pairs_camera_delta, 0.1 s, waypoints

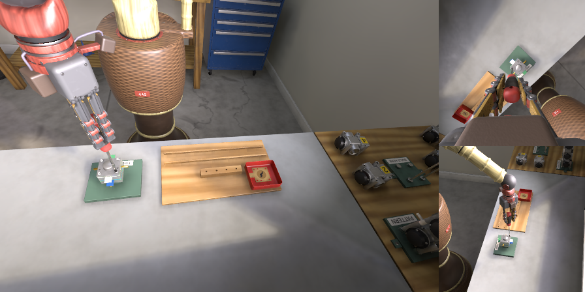R -263 -29 434, -12 61 78, -81 -52 28, 30. Camera 601, 13 -62 -77

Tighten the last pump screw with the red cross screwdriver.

position x=+0 y=+1 z=+1 rotation rx=-4.7 ry=+20.1 rz=+24.5 grip=-9
